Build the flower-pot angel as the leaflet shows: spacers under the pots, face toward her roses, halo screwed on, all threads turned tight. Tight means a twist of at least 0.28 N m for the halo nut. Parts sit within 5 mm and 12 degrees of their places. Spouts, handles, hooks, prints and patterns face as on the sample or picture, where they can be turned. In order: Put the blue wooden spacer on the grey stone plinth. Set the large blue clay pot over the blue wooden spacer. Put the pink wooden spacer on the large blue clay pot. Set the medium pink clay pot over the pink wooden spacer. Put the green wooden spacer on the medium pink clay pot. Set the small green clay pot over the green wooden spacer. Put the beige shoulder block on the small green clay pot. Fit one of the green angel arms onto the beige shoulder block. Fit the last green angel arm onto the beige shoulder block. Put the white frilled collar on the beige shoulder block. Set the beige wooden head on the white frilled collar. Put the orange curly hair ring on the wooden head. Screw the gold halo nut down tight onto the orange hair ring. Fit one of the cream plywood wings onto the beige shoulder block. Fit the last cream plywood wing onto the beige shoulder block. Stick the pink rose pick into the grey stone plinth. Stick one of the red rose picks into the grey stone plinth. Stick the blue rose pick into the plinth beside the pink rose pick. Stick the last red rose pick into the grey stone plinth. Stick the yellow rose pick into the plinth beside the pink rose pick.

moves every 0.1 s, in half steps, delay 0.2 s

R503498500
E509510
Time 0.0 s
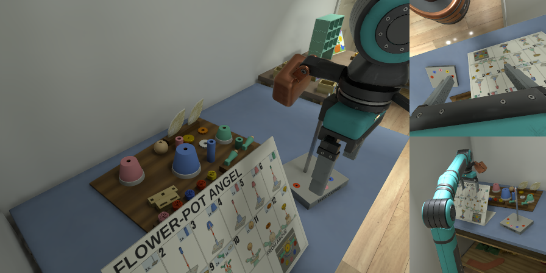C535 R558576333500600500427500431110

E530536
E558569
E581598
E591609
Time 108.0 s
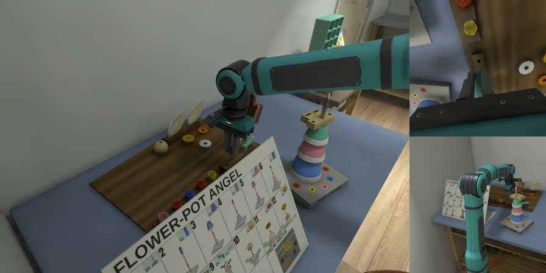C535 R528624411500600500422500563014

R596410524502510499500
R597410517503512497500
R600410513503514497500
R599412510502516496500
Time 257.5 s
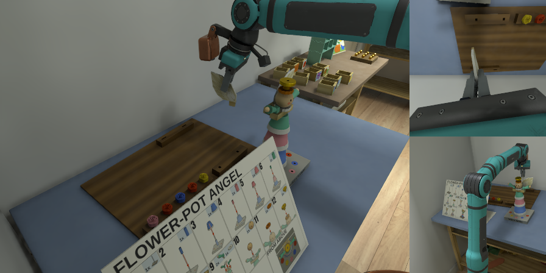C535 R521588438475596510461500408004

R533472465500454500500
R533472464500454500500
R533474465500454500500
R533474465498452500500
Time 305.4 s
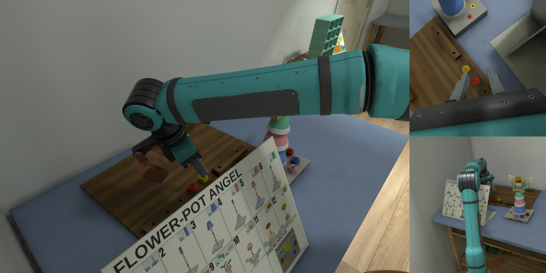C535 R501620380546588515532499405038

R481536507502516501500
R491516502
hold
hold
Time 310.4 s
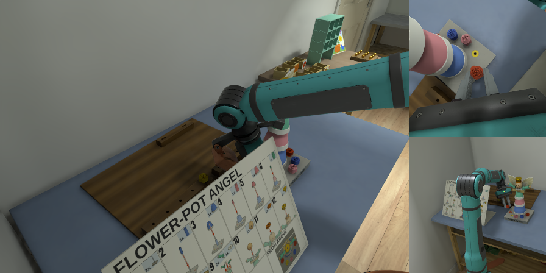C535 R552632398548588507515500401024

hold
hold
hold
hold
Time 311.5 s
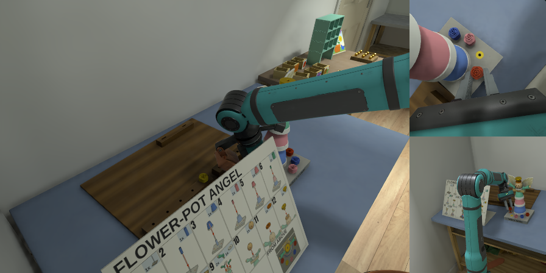C535 R552636400548588507515500401024

R502516500
R502516500
hold
hold
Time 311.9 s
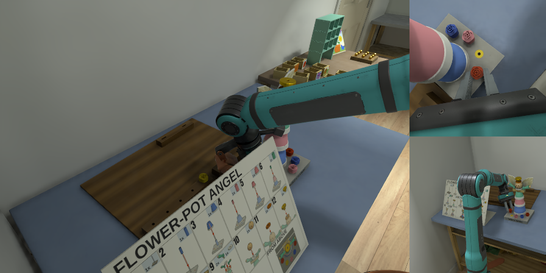C535 R553639400548588507515500401024

hold
R502500500500500500510
R502500500500500500507
hold
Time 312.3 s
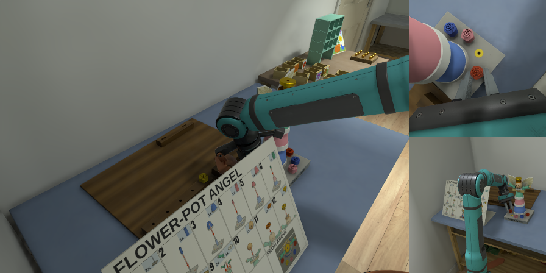C535 R553640400548588507515500401034

hold
R502490498
R500476498
R495462493
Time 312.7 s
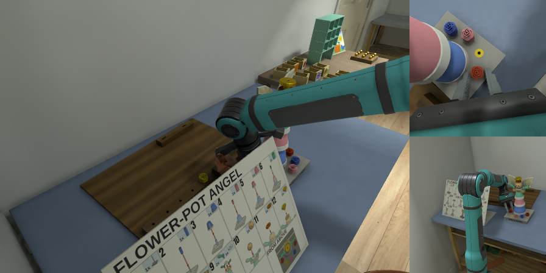C535 R553640400548588507515500401031

R484454483
R469454475500498502507
R455458467499496504500
R430464467498492512500
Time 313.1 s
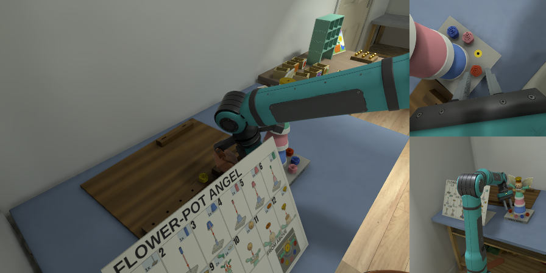C535 R549632397547588507516500401038

R404474468495488519500
R379484474493482529500
R363496481491480533500
R363502489490480533500
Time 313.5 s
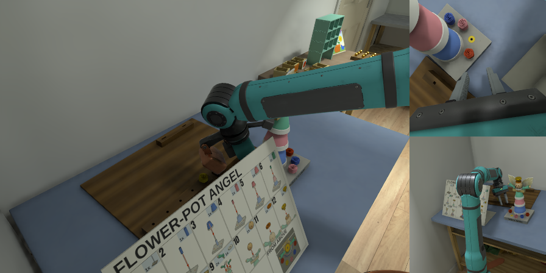C535 R535628392538592508522499403038

R372506499492482531500
R393506504493484525500
R418506505494488519500
R448504503495492513500
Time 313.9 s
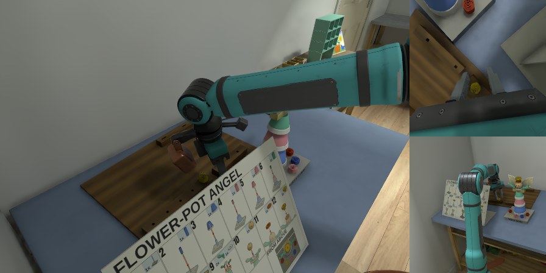C535 R512629391520598507533500406038

R475502504
hold
hold
hold
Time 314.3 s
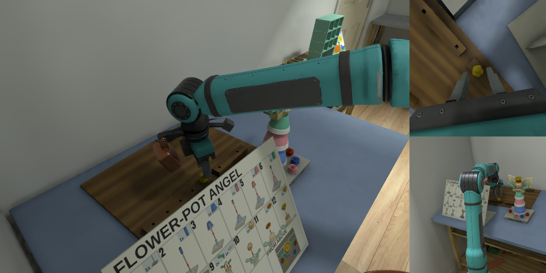C535 R505630391515599505537500407038

R500516500
R497532501
R497542501
R500538500
R503522499
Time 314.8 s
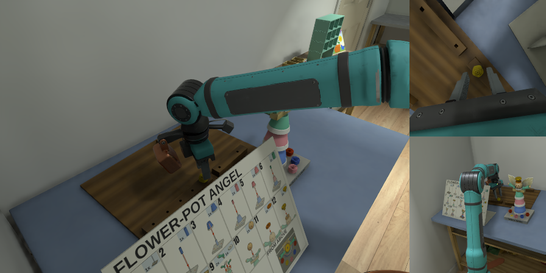C535 R504633392515599505537500407038

hold
hold
R504496500500500500494
hold
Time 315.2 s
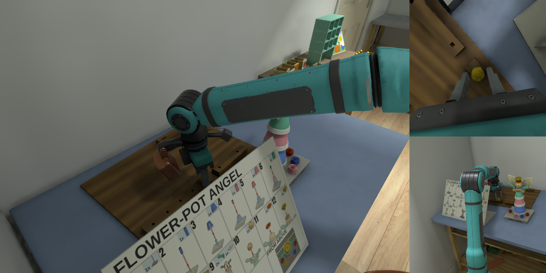C535 R504638392515599505537500407038

R502498501500500500494
R502498501
R502498501500500500494
hold
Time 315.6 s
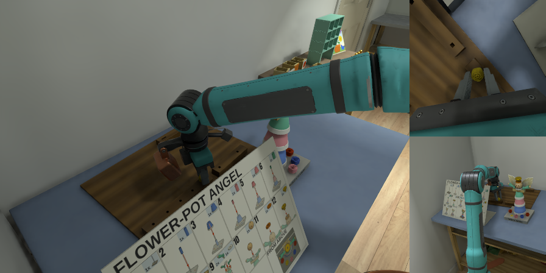C535 R504637392515599505537500407027

R503496499500500500494
hold
R503496499500500500494
hold
R502498501
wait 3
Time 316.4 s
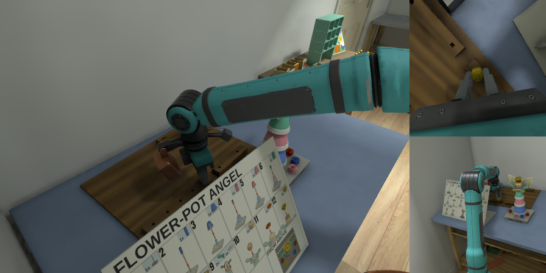C535 R504638392515599505537499407024

R503480499
R503462499
R503444499
R506438500
R516430502500498500500
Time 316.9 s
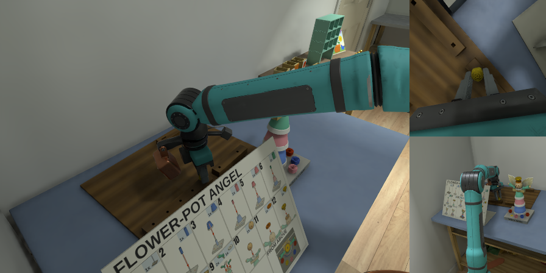C535 R504633391515599505537500407024

R526420504500494500500
R543414500500490500500
R557414493500486500500
R568420488500484500500
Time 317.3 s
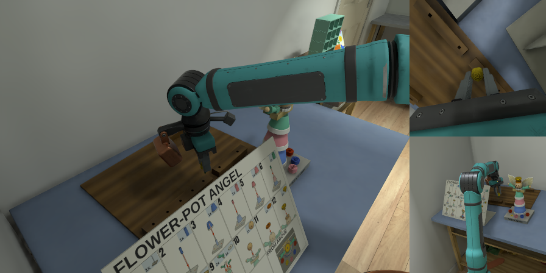C535 R508620392515599506539499408024

R575424484500482500500
R579430480500482500500
R581434479500482500500
R582436477500482500500
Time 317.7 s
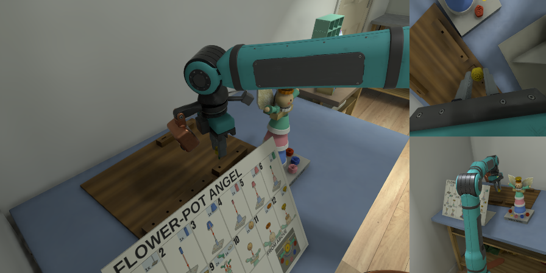C535 R520607389514599507549500413024

R583438478500480500500
R584438475500480500500
R585438475500480500500
R585440475501480498500
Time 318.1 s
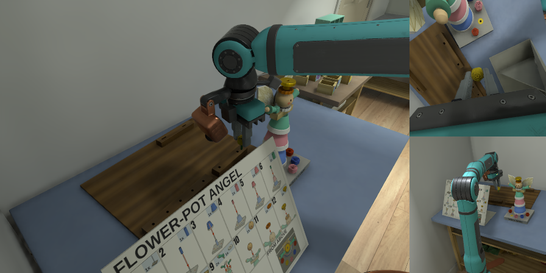C535 R534596385512599509559500419024

R587442476501478498500
R589448477500478500500
R595458480500476500500
R597480488500472500500
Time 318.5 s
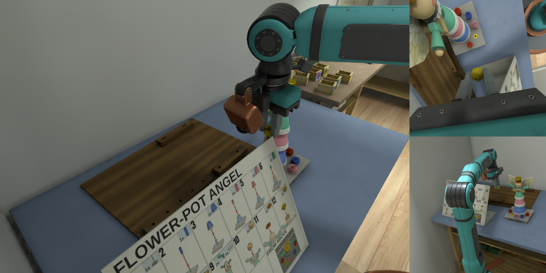C535 R547587382512599511568500426024

R596504496501470499500
R586536506499470499500
R571560515499474498500
R554580523500478500500
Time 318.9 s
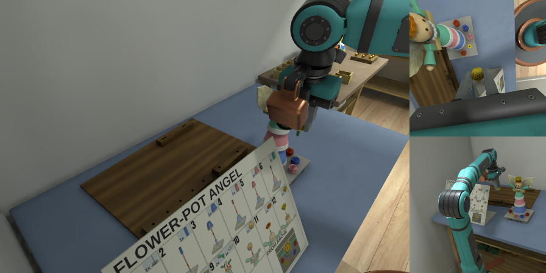C535 R565586380509599513581500441024

R540588526502480499500
R531592528502482499500
R526594529500484500500
R523596529500486500500
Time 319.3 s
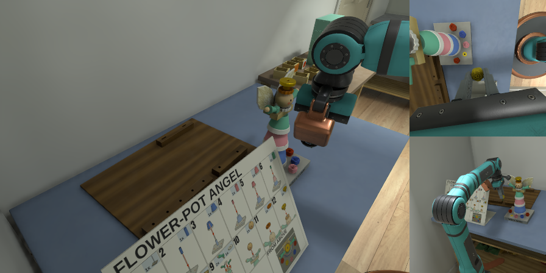C535 R573601384508599514588500452024

R522594529501486502500
R516586528500486500500
R510576526500486500500
R493558525
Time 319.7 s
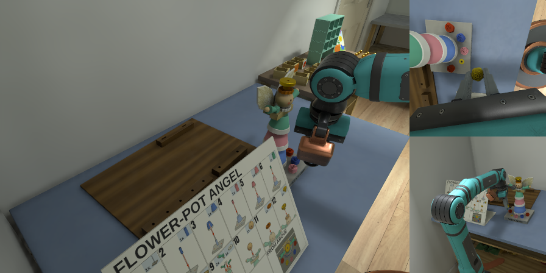C535 R577618390506599514592500460024

R479540522503494501500
R467524520
R461514520
R458510518500500500500
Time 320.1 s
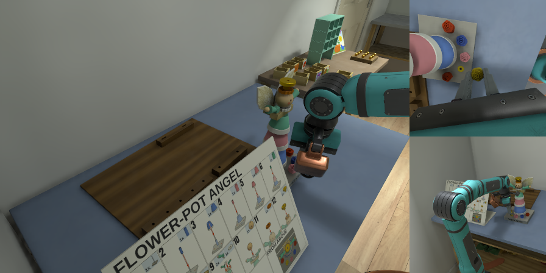C535 R574627394506599515593500464024

R458508518
R461510515
R468516512
R481522507
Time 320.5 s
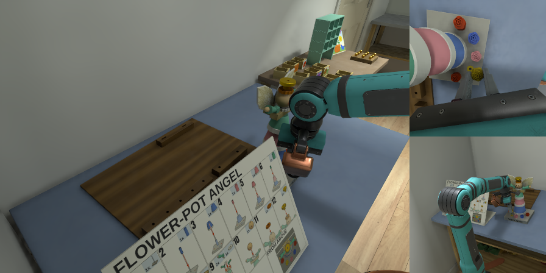C535 R567629397506599515593500464024

R493524503
R500516500
hold
hold
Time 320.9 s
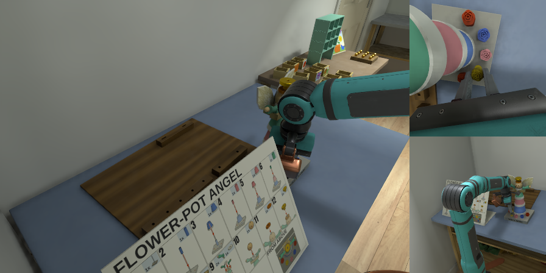C535 R564633399506599515593500464024

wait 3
R499498498
R499500498
hold
hold
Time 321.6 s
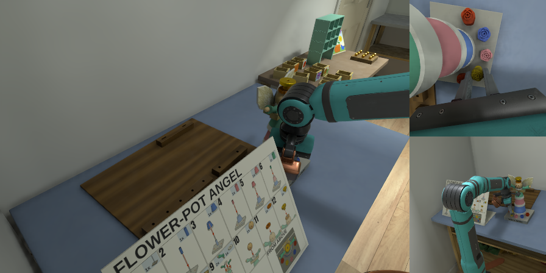C535 R564633398506599515593500464024

hold
R502504499
R502510499
R502514499
R502514499
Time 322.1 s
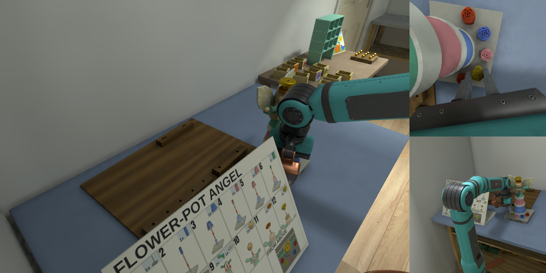C535 R564634398506599515593500464024

R502514499
R502514499
R502516499
R501516497
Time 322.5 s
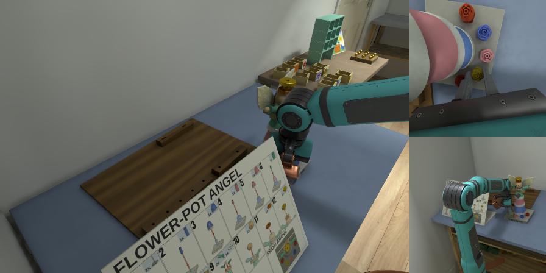C535 R564638399506599515593500464024

hold
R501504497
hold
hold
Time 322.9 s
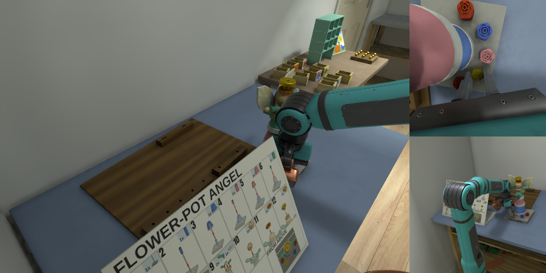C535 R564639398506599515593500464024

R502502499498500501510
R502502499498500501507
hold
hold
R502490499
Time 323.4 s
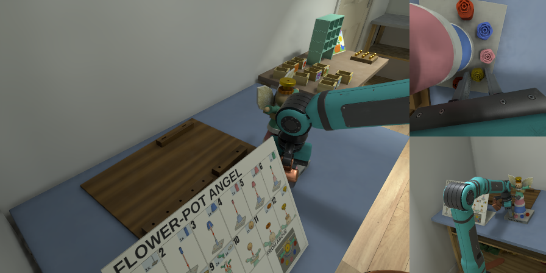C535 R564640398506599514593500464031

R500476500
R502464499
R506458498
R517460494
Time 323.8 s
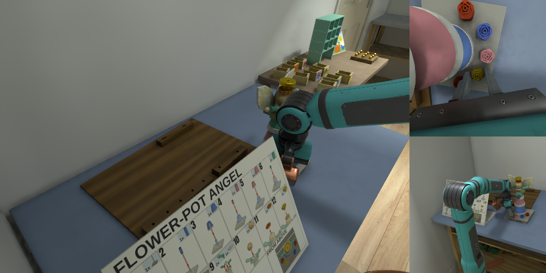C535 R564636398506599514593500464031

R531464486
R544470481
R552472478
R552474478
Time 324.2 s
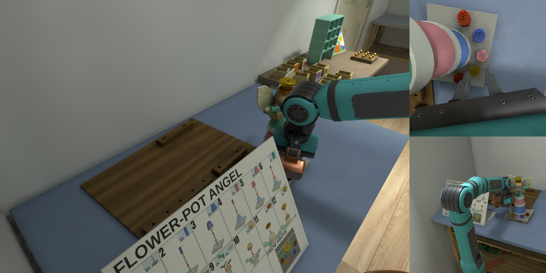C535 R569630396506599514593500464031

R550472479
R551468482
R555458487
R565446490
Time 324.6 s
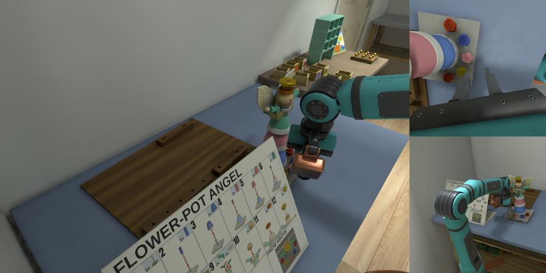C535 R578625393506599514593500464031

R573430493
R580420495
R582414496
R581416499501500497500
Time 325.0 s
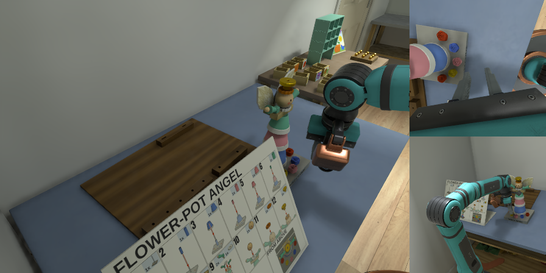C535 R589615392505599514593500464031

R577420498
R566430498
R551446498
R534464500
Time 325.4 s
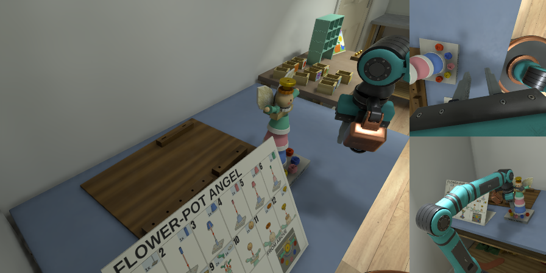C535 R602601392506599515593500464031

R517482500
hold
hold
hold
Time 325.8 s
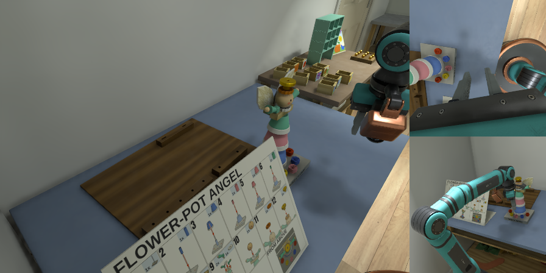C535 R606597392506599515593500464031

hold
hold
hold
hold
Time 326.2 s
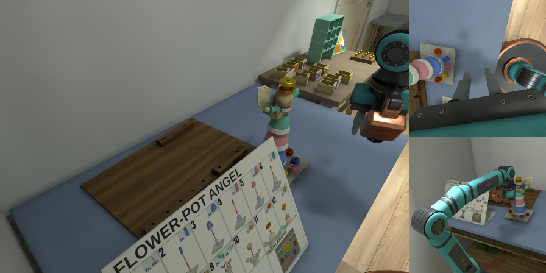C535 R606597392506599515593499464031

hold
hold
hold
hold
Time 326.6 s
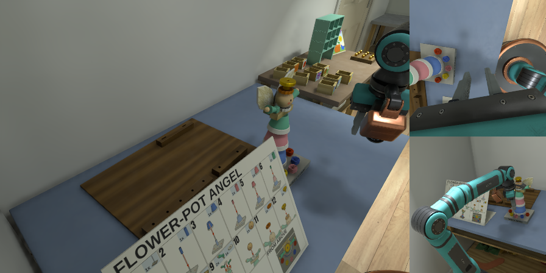C535 R606597392506599515593499464031

done
